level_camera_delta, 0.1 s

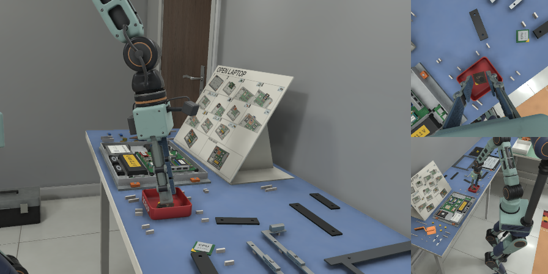R -62 292 724, 21 98 -1, -3 0 -100, 39. Base. Camera 329, 2 23 97, 100 -7 0

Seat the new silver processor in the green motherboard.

R505472490502503506500 B500500500
